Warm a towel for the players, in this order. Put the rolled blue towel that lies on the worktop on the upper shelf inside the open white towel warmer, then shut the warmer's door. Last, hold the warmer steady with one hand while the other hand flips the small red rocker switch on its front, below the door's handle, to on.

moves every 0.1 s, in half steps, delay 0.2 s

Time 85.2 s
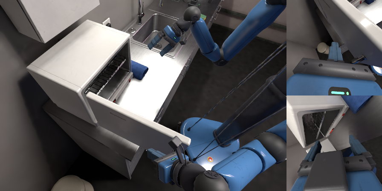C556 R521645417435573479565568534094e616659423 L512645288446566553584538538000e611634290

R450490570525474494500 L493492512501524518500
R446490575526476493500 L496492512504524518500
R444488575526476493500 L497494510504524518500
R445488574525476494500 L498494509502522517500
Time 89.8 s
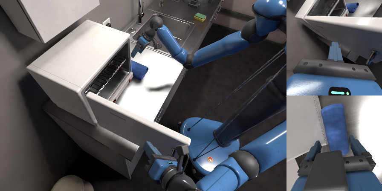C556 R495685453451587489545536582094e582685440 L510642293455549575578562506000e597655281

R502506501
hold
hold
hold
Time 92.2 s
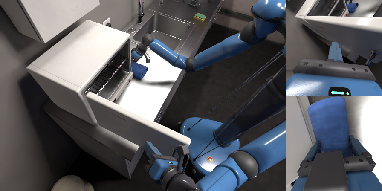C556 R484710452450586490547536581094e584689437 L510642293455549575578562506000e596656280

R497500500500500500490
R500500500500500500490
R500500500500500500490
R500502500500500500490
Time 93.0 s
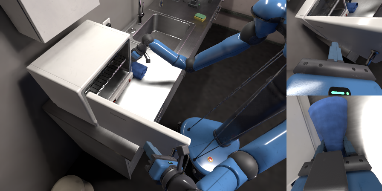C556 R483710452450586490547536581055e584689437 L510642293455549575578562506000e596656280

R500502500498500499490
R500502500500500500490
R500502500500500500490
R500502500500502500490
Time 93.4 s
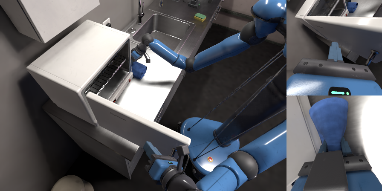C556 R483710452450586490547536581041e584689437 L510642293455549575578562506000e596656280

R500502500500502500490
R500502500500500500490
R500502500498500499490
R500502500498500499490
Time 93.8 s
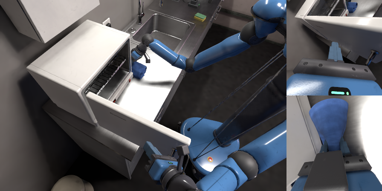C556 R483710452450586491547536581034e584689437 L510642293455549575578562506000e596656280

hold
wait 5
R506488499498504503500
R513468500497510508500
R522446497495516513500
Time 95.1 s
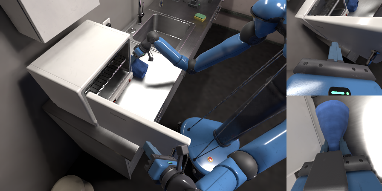C556 R488699451443582494551542575033e588692436 L509642293455549575578562506000e596656280

R558442449489528524500
R553446445487528523500
R546450445487528523500
R536452447489528524500
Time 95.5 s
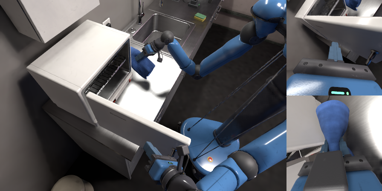C556 R500685442429571502556554562033e598699430 L510642293455549575578562506000e596656280

R528454448489528524500
R518458448489528524500
R509462449489528524500
R501464450489528524500
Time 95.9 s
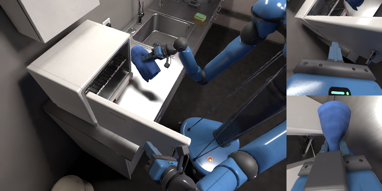C556 R509674430420558513557568546032e606703422 L510642293455549575578562506000e596656280

R494464452490528525500
R484468452490526525500
R476472453489526524500
R469474453489528524500
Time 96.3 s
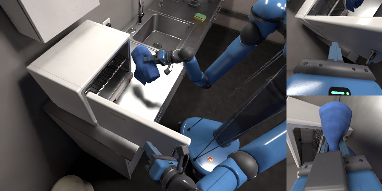C556 R510666419415545527552580530032e607703415 L510642293455549575578562506000e596656280

R463476453487528526490
R462476455489528527500
R462476455490526525500
R461476452490526525500
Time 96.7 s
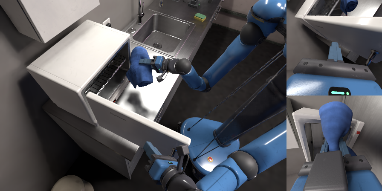C556 R503661408415533541542590515032e603700406 L510642293455549575578562506000e596656280

R463476453490526525500
R463478453487526526500
R462478455487528526500
R465478457490526525500
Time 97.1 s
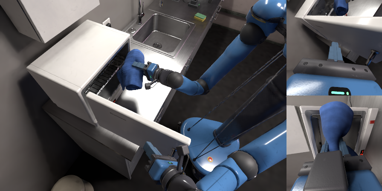C556 R494656398420521557527596503031e595694396 L510642293455549575578562506000e596656280

R471478459492522524500
R476482466492518519500
R483488476493514515500
R491492488494508511500
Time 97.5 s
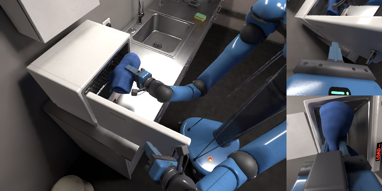C556 R486652388430512570510599493031e585683386 L510643293455549575578562506000e596656280

hold
hold
hold
hold
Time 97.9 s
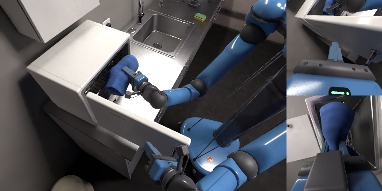C556 R483650384434510574504599490030e582677382 L510643293455549575578562506000e596656280

R500500500498502506500
hold
hold
hold
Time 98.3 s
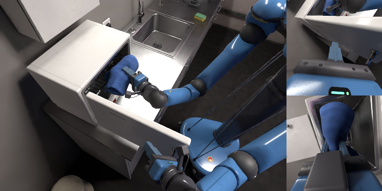C556 R483650384434510575503599490030e582677382 L510642293455549575578562506000e596656280

hold
hold
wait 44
R486496512
R470496522
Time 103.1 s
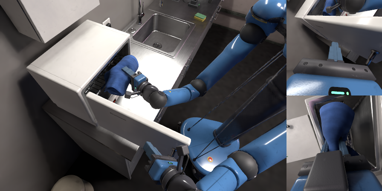C556 R483650384434510575503599490030e582677382 L510642293455549575578562506000e596656280

R458496528
R451496530498500506500
R449498529
R453496527
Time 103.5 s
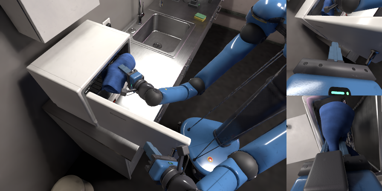C556 R477650388434510575503599490030e578675384 L510642293455549575578562506000e596656280

R455496526
R453498524
R455502526500500503500
R460506522502500501500
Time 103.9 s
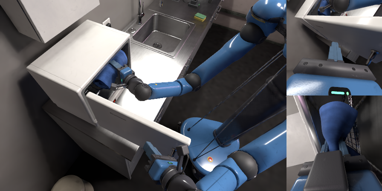C556 R467650394434509575502599490030e572669386 L510643293455549575578562506000e596656280

R470512515504500501500
R480516510507500501500
R485516509506500499500
R484510510506498499500
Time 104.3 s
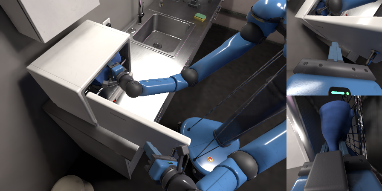C556 R457652399434508575503600492030e567663388 L510643293455549575578562506000e596656280

R481506511
R481502511
R489500507502500501500
R499498502
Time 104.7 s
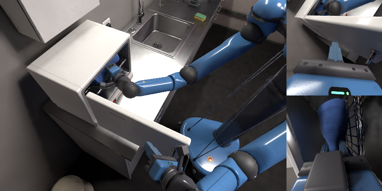C556 R453655401434506575505600496030e564660389 L510642293455549575578562506000e596656280

R503498500503500502500
hold
hold
hold
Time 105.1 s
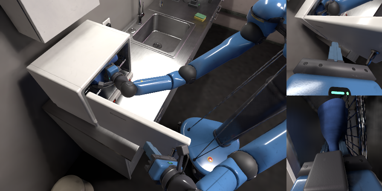C556 R451655402434506575505600496030e563659389 L510643293455549575578562506000e596656280

hold
hold
R500496500
hold
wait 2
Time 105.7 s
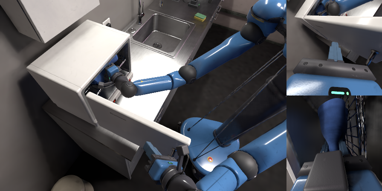C556 R451655402434506575505600496030e563659389 L510642293455549575578562506000e596656280

R502498501501500498537
R503498500
hold
hold
R502498501
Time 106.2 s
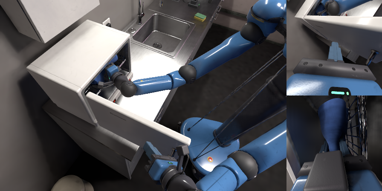C556 R451655402434507575506600496046e563658389 L510642293455549575578562506000e596656280

hold
hold
hold
hold
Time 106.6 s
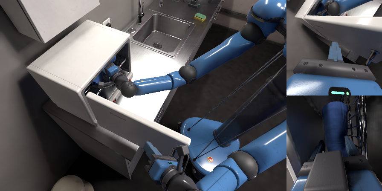C556 R452654402434506575506600497067e563659389 L510642293455549575578562506000e596656280

R503498500
R508498496
R524498488
R540498481
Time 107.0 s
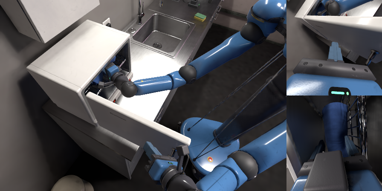C556 R452654401434506575506600497067e564659389 L510642293455549575578562506000e596656280

R554498473
R562496470
R567494466501500498500
R562490472507496495500
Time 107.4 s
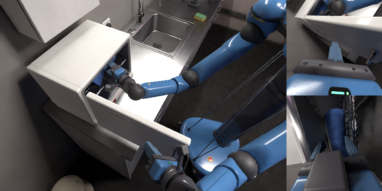C556 R461654397434506574506600497067e569667388 L510642293455549575578562506000e596656280

R548482484513488487500
R533474493519482479500
R524470498520478478500
R522472502520478478500
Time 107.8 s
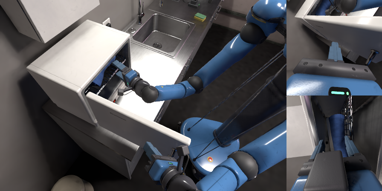C556 R474651391429507570513599504067e578677387 L510642293455549575578562506000e596656280

R522472502522480479500
R521472499522480479500
R521472499520478478500
R520472500520478478500
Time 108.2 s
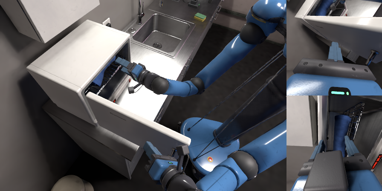C556 R478645391420509559527593523067e583683390 L510642293455549575578562506000e596656280

R520472500520480478500
R523474500520480478500
R524474498520478478500
R522474497520478478500
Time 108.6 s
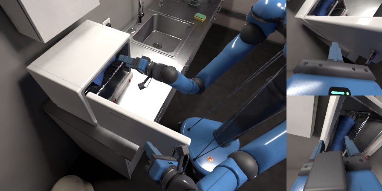C556 R483639391413516547537583542067e585685392 L510642293455549575578562506000e596656280

R523474500520480478500
R522474502520480478500
R522474502520478478500
R520476503520478478500
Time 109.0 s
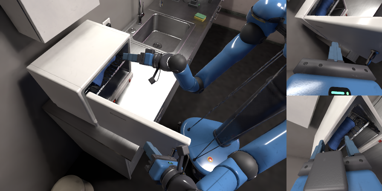C556 R488633391410524535542568560067e583684392 L510642293455549575578562506000e596656280

R517476508520480478500
R509478515520480478500
R500482523519480479500
R490484533519480479500
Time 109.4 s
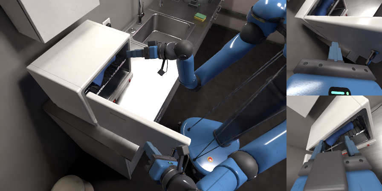C556 R492628392410535525540550577067e578680393 L510642293455549575578562506000e596656280

R482488539519480479500
R476490547519480479500
R470492555517480478500
R462492562517480478500
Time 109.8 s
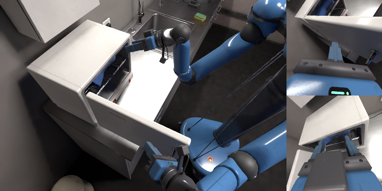C556 R489625400413546517534531589067e570673398 L510642293455549575578562506000e596656280

R457494565519480479500
R455494567518480481500
R457494565518482481500
R462496559516484482500
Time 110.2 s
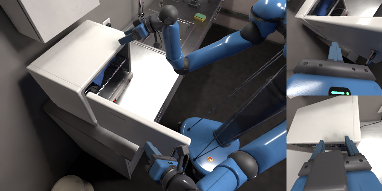C556 R480624413420558511523513596067e560664409 L510642293455549575578562506000e596656280

R471496546513486487500
R481496531507490491500
R492496514
hold
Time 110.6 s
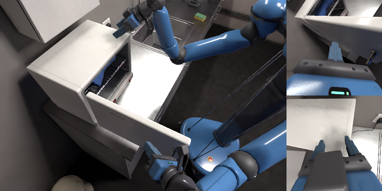C556 R472623425426567509512500599067e555654420 L510642293455549575578562506000e596656280

hold
R501500498
hold
R500502500
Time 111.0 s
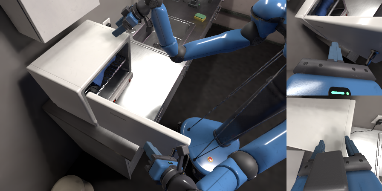C556 R472623426427568509511500599067e554653421 L510642293455549575578562506000e596656280

hold
R501500498
hold
hold
R502512501 L512500514
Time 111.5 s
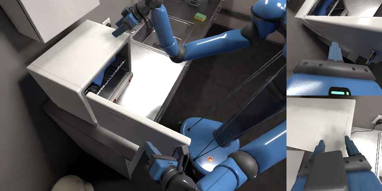C556 R472623426427568509511500599067e554653421 L510642293455549575578562506000e596656280

R500524503500500503500 L522502530
R499526504 L528504542501498498500
R500520503 L531502552502496497500
R500516500 L534500567507492495500
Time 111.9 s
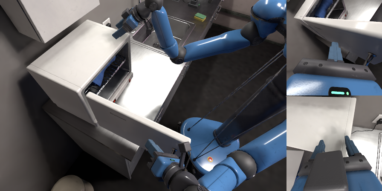C556 R472626426426567509511500599067e555656421 L512643296455549575578562506000e597659282

R500512500 L536500584509486492500
R502516501 L535500596510484490500
R499520502 L527500602510484490500
R496526502 L516500606510482490500
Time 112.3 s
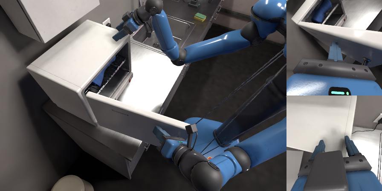C556 R472629426425566509512500599067e557658421 L518643308453548574579559513000e601670290

R493528502 L506502606510482490500
R493530502 L496502606513484490500
L487502607513484490500
L477502607512482491500
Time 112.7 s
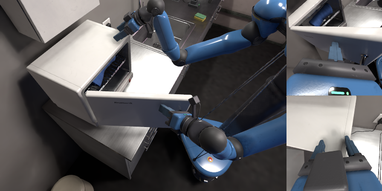C556 R473629426424565509512500599067e557660421 L525643333445545570580551530000e604679304

L470502606512482491500
L463502603512484491500
L455502600512484491500
L445504597512482491500
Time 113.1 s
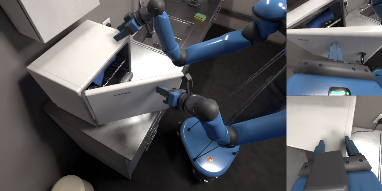C556 R473628426424564509512500599067e557660421 L521643357439543566579542546000e605682318

L439504592512482491500
L433502585513484493500
L430502577512484494500
L431504563511484493500
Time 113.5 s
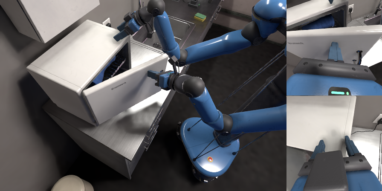C556 R473628426424564509512500599067e557660421 L511643378433541562574532559000e603678332

L434504552509486495500
L438502543508488496500
L444502535508490496500
L455504526505492497500
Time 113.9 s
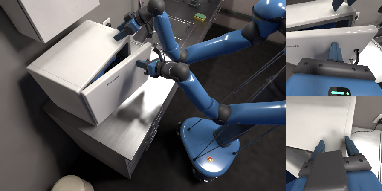C556 R473628426424564509512500599067e557660421 L499643391429539558569524568000e599671341

L462504519504494498500
L470504512504496498500
L474504507502496497500
L477504507501496498500
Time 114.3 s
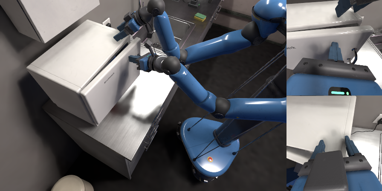C556 R473628426424564509512500599067e557660421 L489643399425537555564518574000e595664345

L478504508501498498500
L485504506
hold
hold
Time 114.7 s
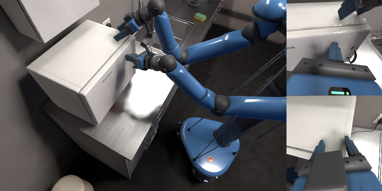C556 R473628426424564509511500599067e557660421 L485642401425537554563516576000e594661346

hold
hold
L490508503
L488510503
hold
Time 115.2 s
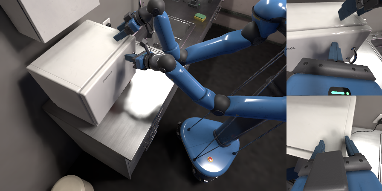C556 R473628426424564509511500599067e557660421 L485643401425537554563516576000e594660346

hold
hold
L507510495
L523518487
L534536483
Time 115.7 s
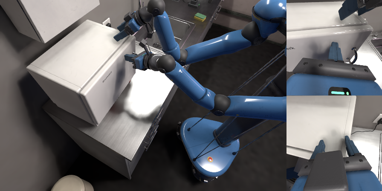C556 R473628426424564509511500599067e557660421 L485643401425537554563516576000e594660346

L535552487
L526576500
L510592513501502498500
L502600520501502496500
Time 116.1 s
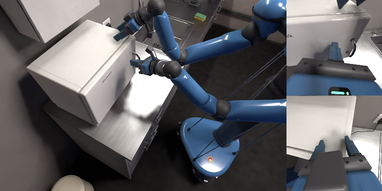C556 R473628426424564509511500599067e557660421 L493650398425537554563516576000e600671343

L501602518
L502600520500502497500
L501598521
L500598523501502498500
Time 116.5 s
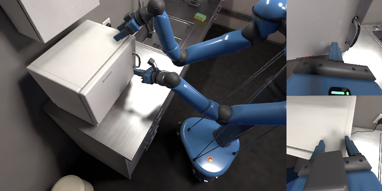C556 R473628426424564509511500599067e557660421 L495670401426538555563515576000e607679342

L499600524
L496596528500500497500
L492592529500502497500
L479576530500502497500
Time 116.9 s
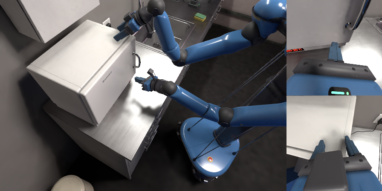C556 R473628426424564509511500599067e557660421 L496689405427539556565514575000e611684343

L467558525
L466538521
L470526515
L481514508
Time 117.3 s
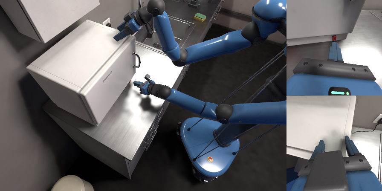C556 R473628426424564509512500599067e557660421 L493708411428540557565513574000e608679346

hold
hold
hold
hold
